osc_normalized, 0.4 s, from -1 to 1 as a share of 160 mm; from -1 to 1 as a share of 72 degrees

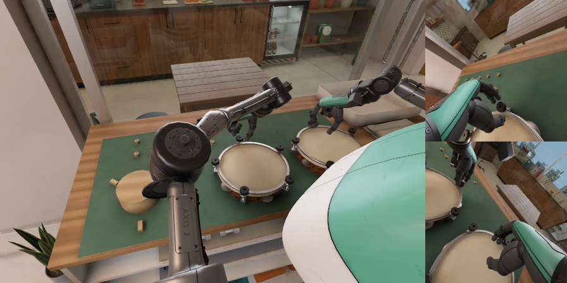R 629 -269 122, -1 0 -100, 90 43 -1, 36, tips 15 21 124, 24 73 126, 7 72 125, -10 40 66, -22 39 60. L 683 -6 99, -1 0 -100, -81 -58 0, 32, tips 15 -24 124, 24 -70 125, 6 -71 126, -10 -40 66, -21 -39 60. Base. Camera 112 214 569, 75 -16 -64, -22 -98 -1

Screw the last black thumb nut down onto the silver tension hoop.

[0.000, 0.000, 0.000, 0.000, 0.000, 0.000, 0.25, 0.000, 0.000, 0.000, 0.000, 0.000, 0.000, 0.000, 0.000, 0.000, 0.000, 0.000, 0.000, 0.000, 0.000, 0.000, 0.008, -0.003, -0.027, 0.000, 0.000, 0.000, 0.47, -0.002, -0.030, 0.000, 0.000, 0.032, 0.000, 0.000, 0.038, 0.000, 0.000, 0.000, 0.000, 0.000, 0.000, 0.000, 0.000, 0.000, 0.000]
